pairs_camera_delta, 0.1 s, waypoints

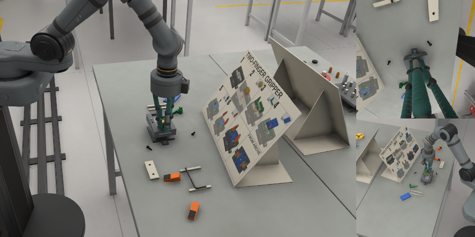R -44 24 1198, -5 82 57, -67 39 -63, 19. Base. Camera 777, 6 -82 -57

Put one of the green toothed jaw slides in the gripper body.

position x=+0 y=+0 z=+0 rotation rx=-0.6 ry=-0.3 rz=-0.2 grip=+10 | base forward=+0 left=+0 turn_left=+0.0
